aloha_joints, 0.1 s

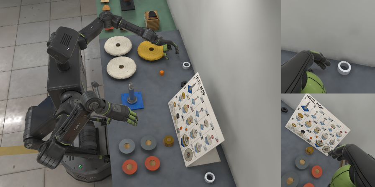R joints 39 112 12 112 116 -94 25, 283 -390 1155, 0 0 -100, 100 0 0, 96, tips 15 -12 123, 21 106 124, 4 106 125, -13 107 122, -28 104 102. L joints 94 47 -101 83 61 -39 96, 674 222 888, 31 -53 -79, -87 -50 0, 70, tips 15 -4 124, 24 -89 125, 6 -90 125, -10 -40 66, -21 -39 60. Torso joints 299. Base. Camera 294 -1016 2182, 7 59 -80, 99 -15 -2
[1.646, 0.823, -1.768, 1.457, 1.058, -0.686, 1.681, 0.73, 0.015, -0.004, 0.124, 0.024, -0.089, 0.125, 0.006, -0.090, 0.125, -0.010, -0.040, 0.066, -0.021, -0.039, 0.060, 0.677, 1.951, 0.215, 1.961, 2.017, -1.641, 0.442, 1.00, 0.015, -0.012, 0.123, 0.021, 0.106, 0.124, 0.004, 0.106, 0.125, -0.013, 0.107, 0.122, -0.028, 0.104, 0.102, 0.299, 0.000, 0.000, 0.000]

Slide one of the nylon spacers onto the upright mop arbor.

[1.639, 0.802, -1.762, 1.456, 1.001, -0.722, 1.761, 0.73, 0.015, -0.004, 0.124, 0.024, -0.089, 0.126, 0.006, -0.090, 0.125, -0.010, -0.040, 0.066, -0.021, -0.039, 0.060, 0.677, 1.950, 0.214, 1.961, 2.016, -1.641, 0.442, 1.00, 0.015, -0.012, 0.123, 0.021, 0.106, 0.124, 0.004, 0.106, 0.125, -0.013, 0.107, 0.122, -0.028, 0.104, 0.102, 0.299, 0.000, 0.000, 0.000]
